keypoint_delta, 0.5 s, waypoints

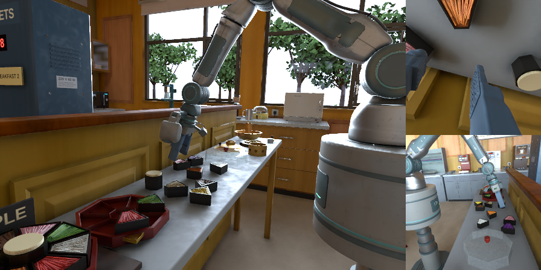R -103 224 901, -31 94 14, -41 0 -91, 65. Base. Camera 309, 0 15 99, 100 -3 0

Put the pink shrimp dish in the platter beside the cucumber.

R524519570481477531454476546 B500500500
